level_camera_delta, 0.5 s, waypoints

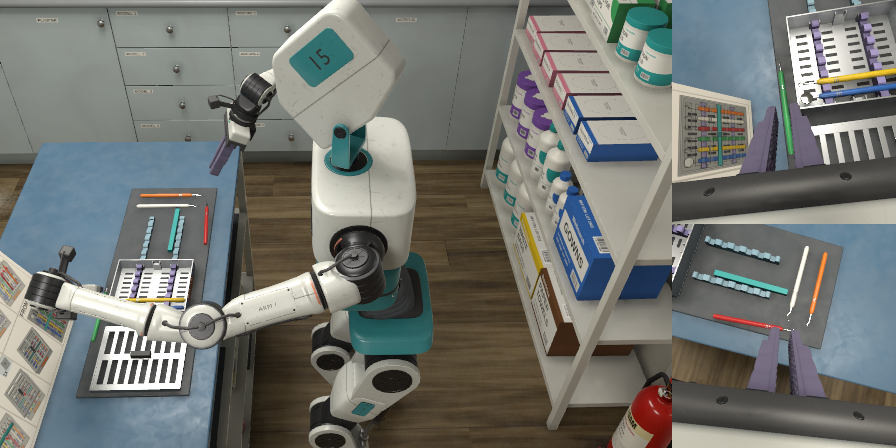R -296 1151 1384, -46 88 -8, -16 0 99, 13. L -531 1213 977, -2 84 55, 100 0 3, 16. Base. Camera 1299, 1 70 72, 100 -2 0

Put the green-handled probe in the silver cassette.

R501500504500499500500 L501557480500500500500 B500500500
